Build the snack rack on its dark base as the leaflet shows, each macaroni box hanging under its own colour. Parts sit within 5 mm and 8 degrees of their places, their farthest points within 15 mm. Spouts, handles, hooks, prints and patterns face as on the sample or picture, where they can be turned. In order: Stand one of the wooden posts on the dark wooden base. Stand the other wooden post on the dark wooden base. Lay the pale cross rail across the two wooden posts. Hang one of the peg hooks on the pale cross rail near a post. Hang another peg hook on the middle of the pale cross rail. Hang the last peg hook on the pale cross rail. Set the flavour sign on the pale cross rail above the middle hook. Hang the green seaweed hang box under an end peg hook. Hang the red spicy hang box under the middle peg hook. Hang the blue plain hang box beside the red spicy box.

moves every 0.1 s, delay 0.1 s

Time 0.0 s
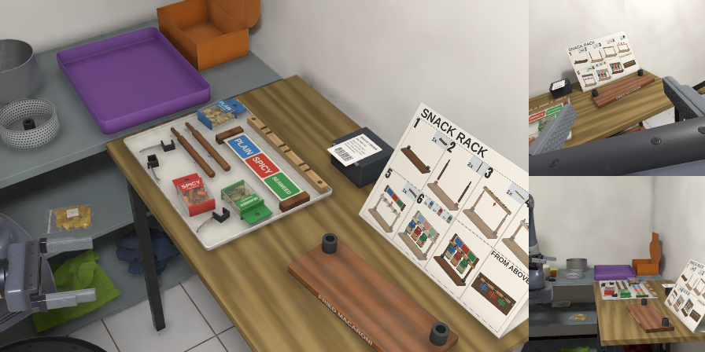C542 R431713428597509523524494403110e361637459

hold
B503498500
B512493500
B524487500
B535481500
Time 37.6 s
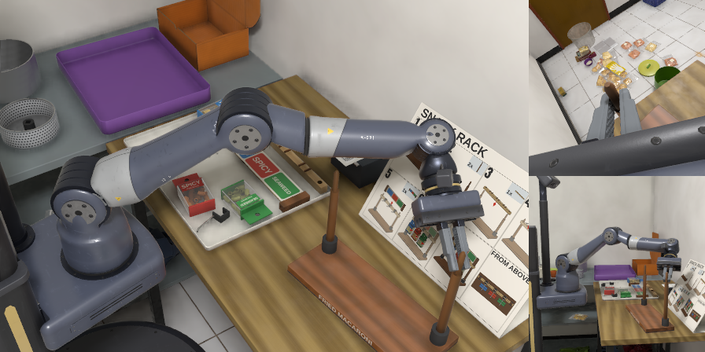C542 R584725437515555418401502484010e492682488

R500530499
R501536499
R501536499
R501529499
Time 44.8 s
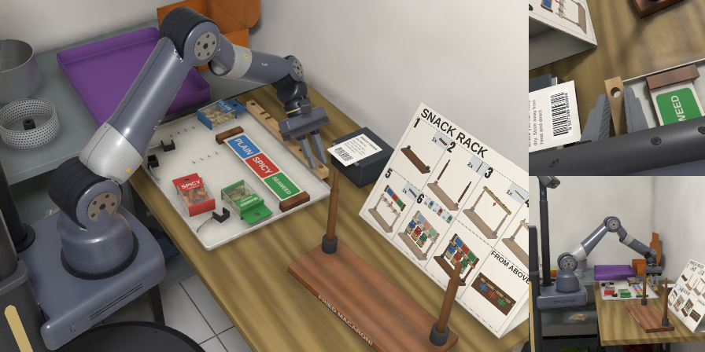C542 R533765553535576446416500446019e463669538

R507477483
R511471473502500502500
R514468466502500503500
R516470462502500503500
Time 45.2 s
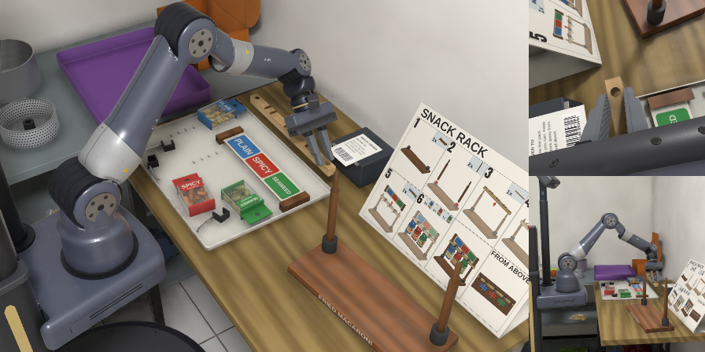C542 R537755544533578447416499446019e462663532

R517472461501500503500
R517473460501500503500
R517474458502500502500
R518475458502499502500
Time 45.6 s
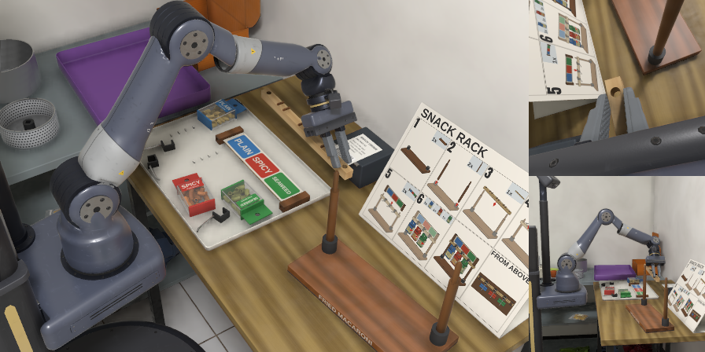C542 R545743527530581449416496445019e462657520

R518476458
R518477459501499501500
R519477457502499501500
R520478456
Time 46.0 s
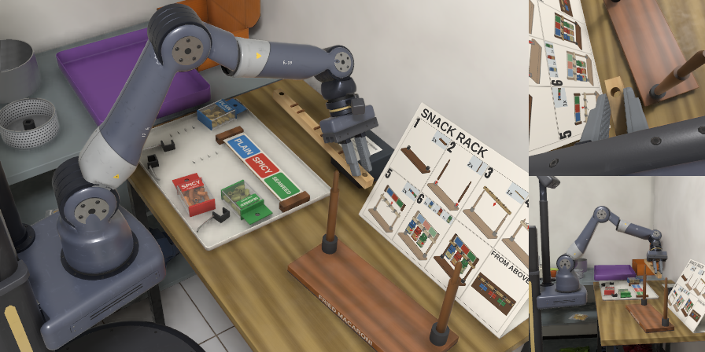C542 R553733509529582451417496444019e462653510

R520479457501499500500
R520480456501498499500
R520480456
R519481457500498499500
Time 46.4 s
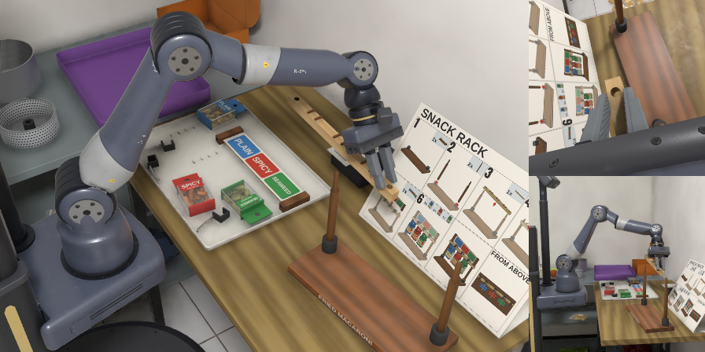C542 R562724490530583453418497442019e464652501

R520482456500498499500
R520482455499498498500
R520483455499498498500
R519485454499498497500
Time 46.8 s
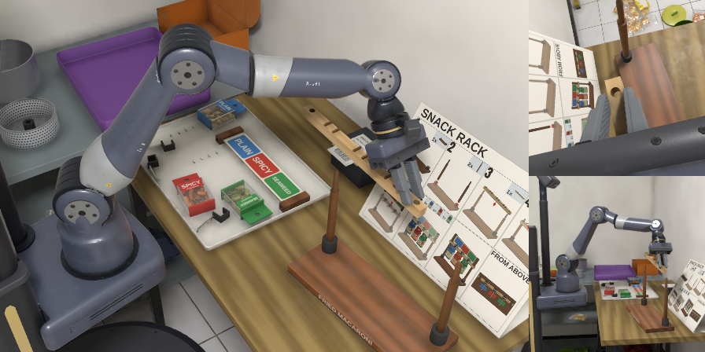C542 R571717470533582454420498440019e467654494

R519487454499498497500
R518488453498498497500
R518491454497498497500
R515497462
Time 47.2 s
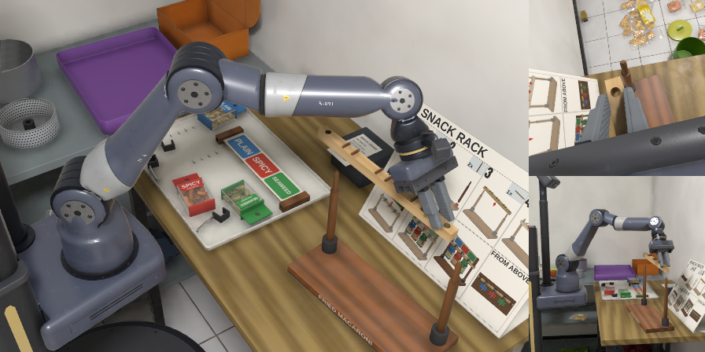C542 R579712450537580453422500437019e472658486

R510503472499499498500
R505503485
hold
R499499501
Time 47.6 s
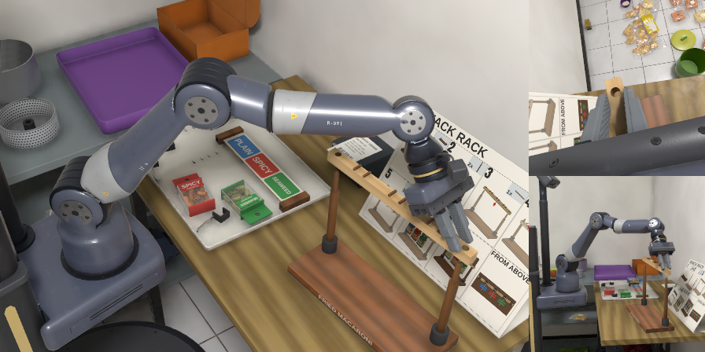C542 R584712440540578452423500436019e476662480

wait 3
R498499501
R498499502
hold
hold
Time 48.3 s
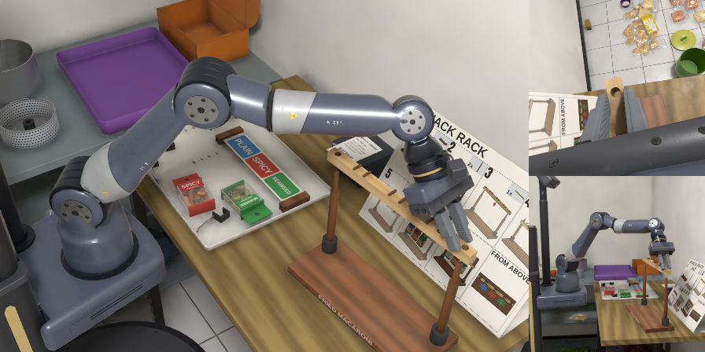C542 R583712440540578452423500436019e476662480

hold
R499504500
R499509500499501500500
R499511501
R499508501
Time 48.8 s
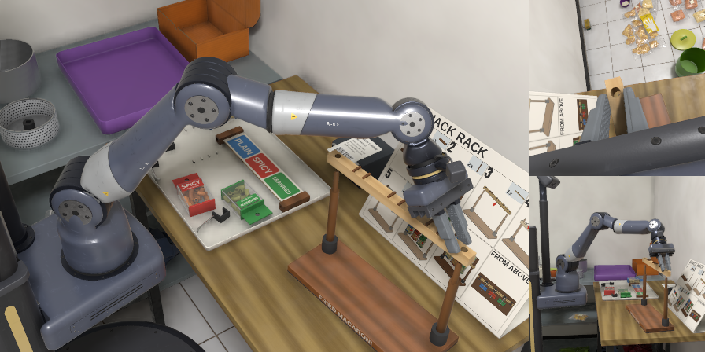C542 R583715440540578451422500437019e476662481

R498506500500500500500
R498506500500500500500
R498509500
R499512500
